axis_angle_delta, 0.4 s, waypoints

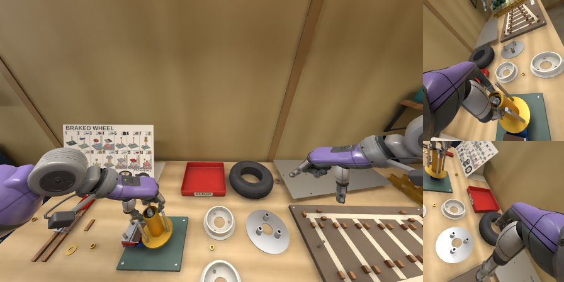R 421 -269 1069, 1 -1 -100, 72 70 0, 70, tips 15 -13 123, 15 101 125, 6 43 75, -10 40 66. L 378 177 996, 0 -1 -100, -49 87 -1, 20, tips 17 -22 124, 16 -70 125, 7 -45 63, -10 -43 55. Base. Head 1 33. Camera 159 2 1374, 84 2 -54, 2 -100 0

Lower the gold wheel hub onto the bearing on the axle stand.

right position: 0.0 0.0 0.0; gripper: 7.0; thumb: 0.0 0.0 0.0; index: 0.0 0.4 -0.1; middle: 0.0 0.0 0.0; ring: 0.0 0.0 0.0
left position: 0.2 -0.1 -0.1; rotation: -0.02 0.85 -0.52 0.1; gripper: 0.5; thumb: 0.3 -2.8 -0.9; index: 0.3 2.6 -0.9; middle: 0.0 0.0 0.0; ring: 0.0 0.0 0.0
base: 0.0 0.0 0.0
head: 0.1 -0.1
